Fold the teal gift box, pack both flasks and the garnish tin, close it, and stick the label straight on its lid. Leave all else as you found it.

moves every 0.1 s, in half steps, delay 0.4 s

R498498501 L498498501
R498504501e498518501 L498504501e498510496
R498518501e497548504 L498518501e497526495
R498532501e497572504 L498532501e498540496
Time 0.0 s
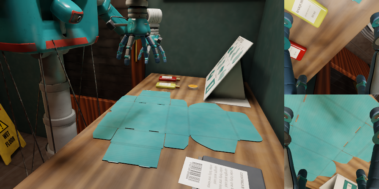C521 R493528413500600499541500591126t500427623i572500623m500572623r428500623e449475355 L507547504499600500459500409126t500573623i573500623m500427623r427500623e474519563

R500536500e498574505 L500536500e502542499
R500528500e498564505 L500528500e502534499
R497512499e498542505 L500512500e502518499
Re497520504 L497500499
R498498501
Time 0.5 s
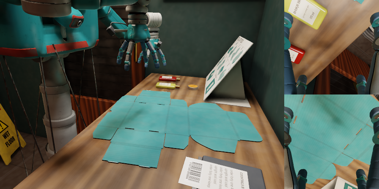C521 R493534413500600500541500591126t500427623i572500623m500572623r428500623e449484356 L507553505499600500459500409126t500573623i573500623m500427623r427500623e473524563

hold
hold
hold
B499500496
B496500487
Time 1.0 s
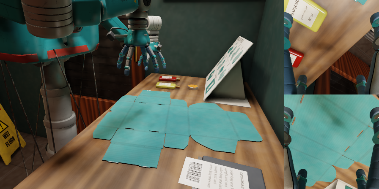C521 R493536413500600499541500591126t500427623i572500623m500572623r428500623e448494357 L507555504499600500459500409126t500573623i573500623m500427623r427500623e474528563

L498498501 B492500474
B488500463
R496496500 L497496499 B485499453
B482498444
B479497433
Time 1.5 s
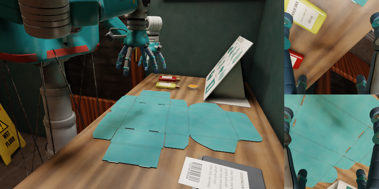C521 R491537411500600499543500590126t500427623i572500623m500572623r428500623e446494357 L508556503499600500457500410126t500573623i573500623m500427623r427500623e474528562

L500498500 B477496422
R497498499 L500498500 B476495411
B475494400
R499498498500502500500 L501498497 B474493393
L499498498 B475491392
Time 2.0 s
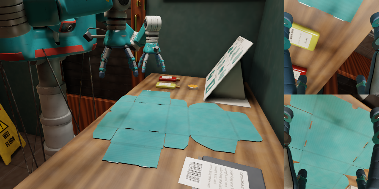C521 R473536402500600499558500581126t500427623i572500623m500572623r428500623e418494357 L505555489499600500442500419126t500573623i573500623m500427623r427500623e484528553

B476489394
L500498500500502500500 B478487397
B479486400
L500498500500500500500 B481484407
R500498500 B484483416
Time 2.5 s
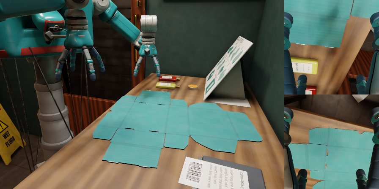C521 R447536393500600499577500564126t500427623i572500623m500572623r428500623e387494362 L501555470499600500424500436126t500573623i573500623m500427623r427500623e495528538

B486481425
L500498500 B489480434
L499498503 B492479445
R502498499 B496477462
R502500499500498500500 L501500502 B501476477
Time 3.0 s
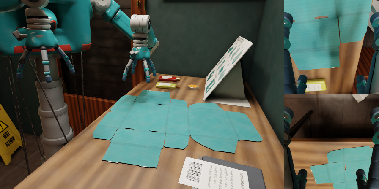C521 R423536389500600499589500545126t500427623i572500623m500572623r428500623e355494373 L492555451499600500410500455126t500573623i573500623m500427623r427500623e503528519

R503498501 L503498501 B512475486
B527474495
B540475498
L503500496 B550476493
B556477489
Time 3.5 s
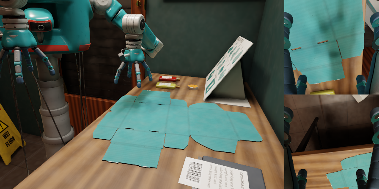C521 R409536385500600499595501531126t500427623i572500623m500572623r428500623e339494381 L487555436499600500405500469126t500573623i573500623m500427623r427500623e507528502

B557476488
B553476490
B546476495
B535476503
L499496507 B520475512
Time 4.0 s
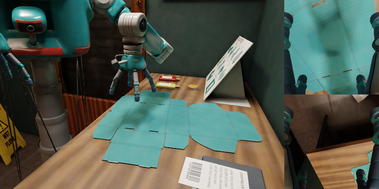C521 R406536358500600499598500522126t500427623i572500623m500572623r428500623e335494363 L489555400499600501402500479126t500573623i573500623m500427623r427500623e515528467

B507474520
R500494509 B500474528
R503496505 B498475525
L500498500500498500500 B498477522
L499498498 B498477531
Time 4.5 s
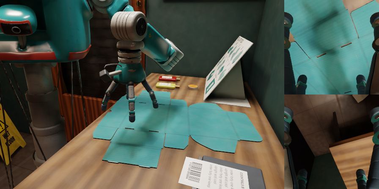C521 R403537337500600500599500515126t500427623i572500623m500572623r428500623e332494346 L489556374499600501401500486126t500573623i573500623m500427623r427500623e520528434

B497478540
B497480542
B497482544
B498483556
R501498502 B498484565
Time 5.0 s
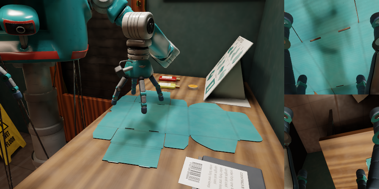C521 R416536341500600499596500529126t500427623i572500623m500572623r428500623e345494338 L495555389499600501404500472126t500573623i573500623m500427623r427500623e518528453

L502498504 B498487568
R501498502 B499489570
B500491575
B500493582
R501498502 B500495582
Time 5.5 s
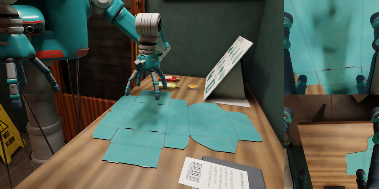C521 R434536349500600499588500548126t500427623i572500623m500572623r428500623e365494332 L501555414499600501412500452126t500573623i573500623m500427623r427500623e510528480

B501498580
B502501581
R502498499 B502503584
B502505582
B502508577
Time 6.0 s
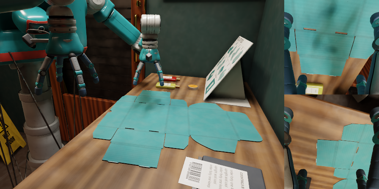C521 R454536364500600499572500569126t500427623i572500623m500572623r428500623e389494330 L502555444499600500428500431126t500573623i573500623m500427623r427500623e495528507

L500498500 B502510574
B502512571
B501514563
B501517554
B500518548
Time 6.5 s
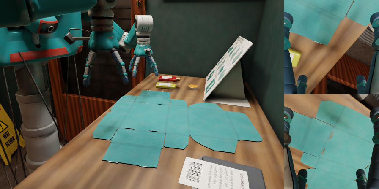C521 R472536386500600499549500587126t500427623i572500623m500572623r428500623e420494334 L495555476499600500451500413126t500573623i573500623m500427623r427500623e470528535

B499520542
L502498499 B498522537
B498523535
B499525529
B499526522
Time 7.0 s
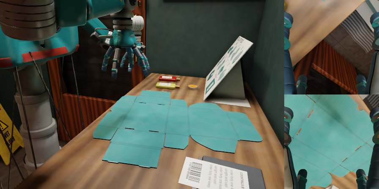C521 R483536405500600499528501596126t500427623i572500623m500572623r428500623e445494343 L485555498499600500472500404126t500573623i573500623m500427623r427500623e445528550

B499527511
L499496498
hold
hold
R497498499
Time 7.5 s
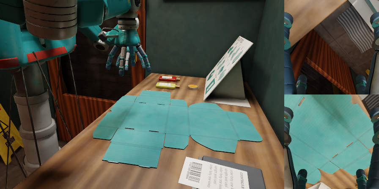C521 R485537413500600499520501598126t500427623i572500623m500572623r428500623e453494349 L479556506499600500480500402126t500573623i573500623m500427623r427500623e433528555

hold
hold
hold
hold
hold
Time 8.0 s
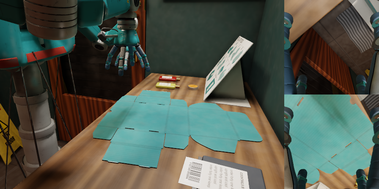C521 R484537413500600499519500598126t500427623i572500623m500572623r428500623e453494349 L477555506499600500481500402126t500573623i573500623m500427623r427500623e431528555

B500500500
B505500500
B518500497
B529500492
B529499487
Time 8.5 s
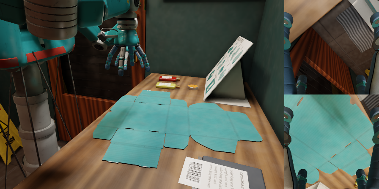C521 R484537414500600499519500598126t500427623i572500623m500572623r428500623e453494349 L477556506499600500481500402126t500573623i573500623m500427623r427500623e431528555

B518499487
hold
hold
hold
hold
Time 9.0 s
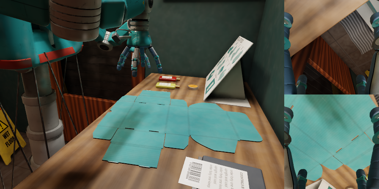C521 R496537413500600500518500598126t500427623i572500623m500572623r428500623e464494349 L488556506498600500482500402126t500573623i573500623m500427623r427500623e438528555

hold
hold
hold
hold
R455524493501532493500t500502500i499500500m500499500r501500500 L509498475500534500500t500499500i499500500m500501500r501500500e532464512 B500500500
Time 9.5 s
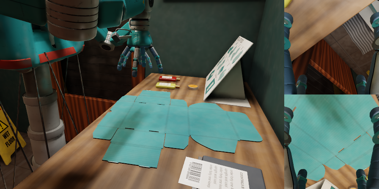C521 R495537412500600499519500598126t500427623i572500623m500572623r428500623e464494348 L488556505499600500481500402126t500573623i573500623m500427623r427500623e442528554

R407548489504562486500t500510500i490500500m500490500r510500500e472552453 L514496451500566500500t500496501i494500502m500506502r506500502e563428520
R387560484505574484500t500512500i488500500m500488500r512500500e467560452 L517494443500578500500t500497500i497500500m500503500r503500500e576416514
R392558486505574484500t500511500i489500500m500489500r511500500e474542464 L518496445500578500500t500494502i491500503m500509503r509500503e571434496
R403550489504568486500t500508499i490500499m500490499r510500499e480532479 L519498447498578501500t500499499i499500499m500501499r501500499e558466477
R420540491503556489500t500506500i489500500m500489500r511500500e488518491 L518498445498578501500t500496501i494500502m500506502r506500502
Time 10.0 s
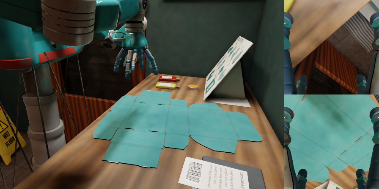C521 R488540411504600499534499594126t500429623i572500623m500572623r428500623e463496346 L489556501499600500465500406126t500572623i572500623m500428623r428500623e444525555

R451524494502532495500t500505500i489500500m500489500r511500500e496506497 L517498443500578500500t500500499i501500498m500499498r499500498
R484506500502512499500t500505500i488500500m500488500r512500500e500498500 L520498444500578500500t500496501i495500501m500505501r505500501
Rt500506500i489500500m500489500r511500500 L520498444498578501500t500489502i484500502m500516502r516500502
Rt500507500i489500500m500489500r511500500 L518496445498580501500t500499500i501500500m500499500r499500500
Rt500508500i488500500m500488500r512500500 L517496443499580498500t500496500i494500500m500506500r506500500
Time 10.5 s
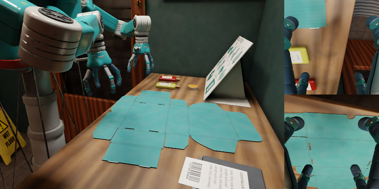C521 R463554408517599497579488560097t500444623i554500623m500554623r446500623e456507338 L494555486499600501411499455119t500567624i565500625m500435625r435500625e462512552

Rt500509500i488500500m500488500r512500500 L518496445499578498500t500503498i506500497m500494497r494500497
Rt500509500i488500500m500488500r512500500 L518498445500578500500t500498500i497500500m500503500r503500500
Rt500512500i487500500m500487500r513500500 L517498443500578500500t500501499i504500498m500496498r496500498
Rt500512500i494500500m500494500r506500500 L517496443498578501500i502500499m500498499
Rt500512500i494500500m500494500r506500500 L518496445498580501500t500499499i501500499m500499499r499500499
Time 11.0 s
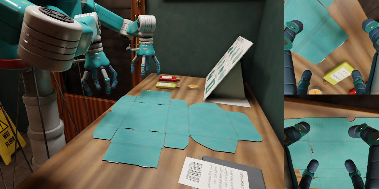C521 R463555408517599497581488558072t500453623i538500624m500538624r462500623e456506338 L499555471500600501404499527107t500561625i559500625m500441625r441500625e473510539

Rt500510499i498500499m500498499r502500499 L518498445499580498500t500495500i497500500m500503500r503500500
Rt500506498i487500496m500488496r512500496 L518498445499578498500t500498499i498500499m500502499r502500499
Rt500503500i498500500m500498500r502500500 L518496445500578500500t500496500i496500500m500504500r504500500
Rt500504499i494500498m500494498r506500498 L517496443500580500500t500492500i490500501m500510501r510500501
Rt500511496i487500494m500486494r514500494 L517496443499580498500t500499500i497500500m500503500r503500500
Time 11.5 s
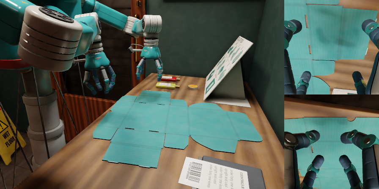C521 R463555408517599497581488558041t500471623i525500623m500525623r475500623e456506338 L505556454499600500453499588107t500560624i560500624m500440624r440500624e483506523

Rt500500501i501500500m500501500r499500500 L518496445499578498500t500495500i491500500m500509500r510500500
Rt500504499i495500498m500495498r505500498 L518496445500578500500t500503500i501500499m500499499r500500499
Rt500496503i510500504m500510504r490500504 L517496443498580501500t500500499i502500499m500498499r498500499
L517498443497580499500t500501500
L515498448499574498500
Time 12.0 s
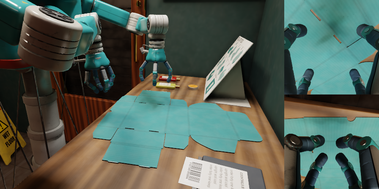C521 R463555408517599497581488558021t500480621i515500620m500515620r485500620e456506338 L510555440500600501518499598094t500554623i553500624m500447624r447500624e487502511

L510496465499552498500
L505496484500526500500
L500498496500510500500
hold
hold
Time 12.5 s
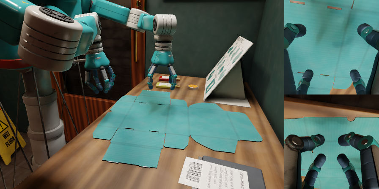C521 R463555408517599497581488558032t500477623i522500623m500522623r478500623e456506338 L515555426500600500577500564095t500555623i554500623m500446623r446500623e490498495

hold
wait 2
R497496499 L498496501
L496494502
hold
hold
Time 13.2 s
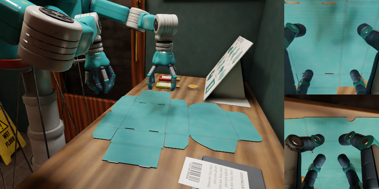C521 R463555408517599497581488558033t500477623i523500623m500523623r477500623e456506338 L515555424500600500582500558095t500555623i554500623m500446623r446500623e490497492

hold
R499536503 L496540505
R500574504 L494580510
R500586504 L491594512
R500578504 L493582508
R499562503 L494564506
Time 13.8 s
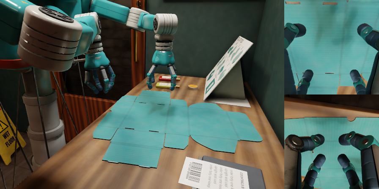C521 R463557408517599497581488558033t500477623i523500623m500523623r477500623e456508338 L515558425500600500582500558095t500555623i554500623m500446623r446500623e489499493

R499544503499502498500 L495544503
R500528500 L496530502
R498518501 L498520501
R498508501 L500512500
R498502501 Li500500501
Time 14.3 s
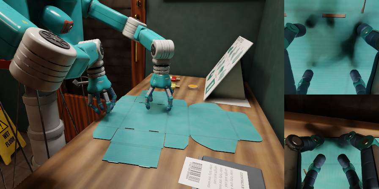C521 R463577409517599497581488558033t500477623i523500623m500523623r477500623e451517339 L513579427500600500582500558095t500555623i554500623m500446623r446500623e485509492

Rt500499500
Lm500499501r498500501
R503502501
R512500498 L499514503
R523500497501500497500t500498501i501500501 L499518503i499500501r497500501
R519500497497500481500 L499520503
R505500497493500463500i501500501
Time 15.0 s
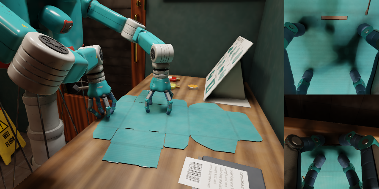C521 R463579409517598496581488557032t500477623i523500623m500523623r477500623e450518339 L513580427500600500582500558096t500555623i555500623m500446623r447500623e485510491

R501498497493500454500 Lr496500500
R502494499493502454500e503510521
R504488498494502460500 Lr495500500
R511480499494502467500t500498501 Li498500502
R517470498496502475500
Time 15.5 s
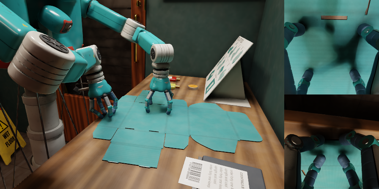C521 R465579408530595495578479558033t500477623i524500623m500523623r477500623e450518340 L513580427500600500582500558096t500555623i556500623m500446623r447500623e484510491

R521464497497502481500t500501500i496500499 Lr495500500
R523464497499502489500i495500498 L495520503m500498500
R517468498500500500500i498500499
R522472495501500515500 Lr495500500
R529476495504500528500 Li498500501
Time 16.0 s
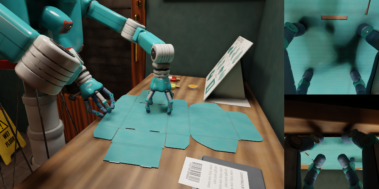C521 R465575408558581490568458560035t500475624i528500625m500523623r477500623e451520344 L514580427500600500582500558096t500555623i555500623m500445623r445500623e485510491

R542478493506500533500
R550478491506500533500e512462475 Lm500499499
R556482490506500533500e513462482
R559488491506500531500
R556500490506500528500
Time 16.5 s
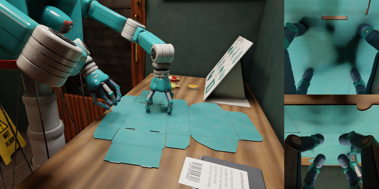C521 R473567407550586491572464559034t500476624i523500623m500523623r477500623e454513340 L514580427500600500582500558096t500555623i555500623m500445623r445500623e485510491

R556508490504500525500 Lm500501500
R552516490502500517500 Lr496500500
R546522493503500510500
R539528492
R533530494t500499499i501500500m500502500r498500500
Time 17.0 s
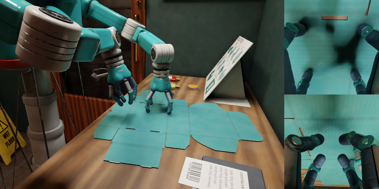C521 R487565404524597496580483557034t500476624i523500623m500523623r477500623e457506338 L514580427500600500582500558097t500555623i555500623m500444623r445500623e485510491

R520520498
R506504499t500497500i503500500m500503500r497500500
R496488500500500500500
R488478502t500497500i504500500m500504500r496500500
R477472503t500498500m500503500r497500500
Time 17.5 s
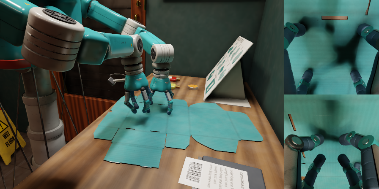C521 R497572403517598497581488557035t500476623i524500623m500524623r476500623e457508341 L514580427500600500582500558096t500555623i555500623m500445623r445500623e485510491

R468472504t500498500
R463476507
R461484508i501500500 Lr497500501
R458492507
R456498508
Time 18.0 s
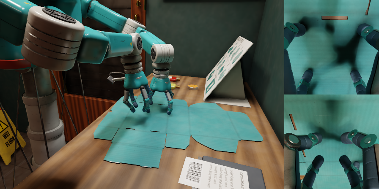C521 R495568403517598497581487557042t500473623i527500623m500527623r473500623e457506339 L514580427500600500582500558096t500555623i555500623m500445623r445500623e485510491

R456502508e497504499
R460500506
R475470500501506502500
R490442490501518502500t500501500i499500500m500499500r501500500
R496450472505542504500 Lr497500500
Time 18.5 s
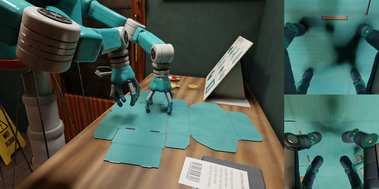C521 R484565405517598497581487557043t500471623i529500623m500528623r472500623e456507337 L514580427500600500582500558096t500555623i555500623m500445623r445500623e485510491

R495478457506566506500
R493494449508580507500t500504499i494500499m500494499r506500499
R492496447508582507500t500502500i497500500m500498500r502500500
R492496447508582507500t500504499i494500498m500494498r506500498
R492496447508584507500t500501500i499500500m500500501r500500501e471508459
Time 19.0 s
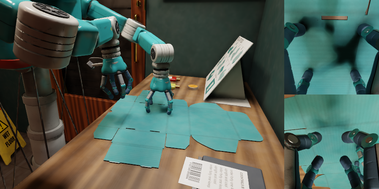C521 R477557403516599496589488543042t500472623i528500623m500528623r472500623e456505334 L514580427500600500582500558096t500555623i555500623m500445623r445500623e485510491

R492496447508584507500t500503499i496500499m500496499r504500499e470502457
R494496447507582508500t500501501i500500501m500500501r500500501e465506457
R492498447507578508500t500503499i496500499m500495498r505500498e469492455 Lr497500500
R493498454506568506500t500499501i502500501m500501501r499500501e473488458
R497498474504542503500i501500501e482494476
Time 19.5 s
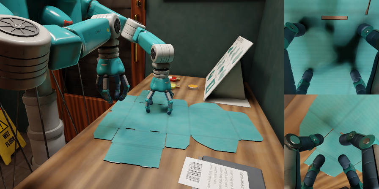C521 R475556389506600496595493469034t500476623i523500622m500523622r477500622e447510324 L514580427500600500582500558096t500555623i555500623m500445623r445500623e485510491

Rt500499501i502500501
R500498500500502500500 Li498500502
hold
R499500503500494500500
R495506521496468497500
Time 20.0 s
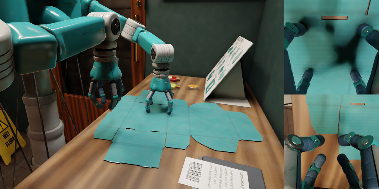C521 R472555377500600500557500418033t500476623i523500623m500523623r477500623e440509313 L514580427500600501582500558096t500555623i555500623m500445623r445500623e485510491

R489512542493442495500
R485516552493428495500
R485516552493426495500
R485516552493426495500
R485516552493426495500
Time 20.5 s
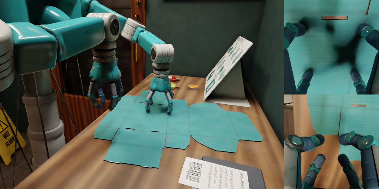C521 R472556379501600499565499424033t500477623i523500623m500523623r477500623e441509315 L514580427500600501582500558096t500555623i555500623m500445623r445500623e485510491

R485516552494428494500
R485516552494428494500
R485514552493426495500
R486516549493428495500 Li499500501
R487526543494438497500e520492537
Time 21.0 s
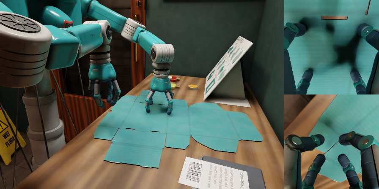C521 R468561393508600494598491482033t500477623i523500623m500523623r477500623e449509325 L514580427500600501582500558096t500555623i555500623m500445623r445500623e485510491

R493538533496450497500 Lr498500501
R499552519497470499500
R505560504
R504550500
R504534500
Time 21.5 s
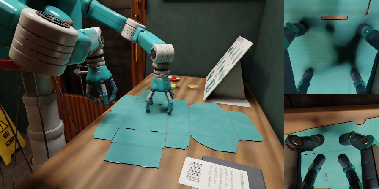C521 R464567407516599496585488551033t500477623i523500623m500523623r477500623e456508338 L514580427500600501582500558096t500555623i555500623m500445623r445500623e485510491

R516516496 Li498500501
R527506495501500497500
R522506495498500483500
R509506495494502469500t500499501
R507506496493502463500t500498501
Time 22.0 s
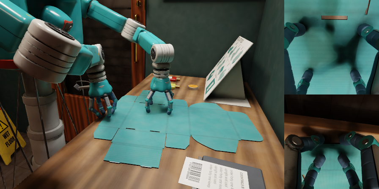C521 R464579408517599496581488558033t500477623i523500623m500523623r477500623e454513340 L514580427500600500582500558096t500555623i555500623m500445623r445500623e485510491

R507506496494502460500
R507504496495502462500e500512521 Li500500501
R510500497494502464500t500497501 Lr499500500
R512492496495502471500t500497502
R514482497496504475500i499500501
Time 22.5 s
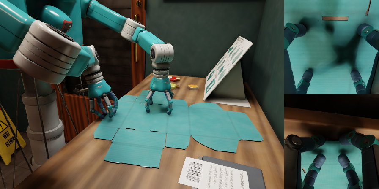C521 R466579408533594494577477559032t500478622i524500623m500523623r477500623e454514341 L514580427500600500582499558096t500555623i554500623m500445623r444500623e485510491

R519472497498504480500t500498501 Lr501500500
R522468499499502485500 Lm500500501
R521476497t500501499i493500499 Li501500502
Rt500502499i498500499 Li501500501r502500501
Lr502500501
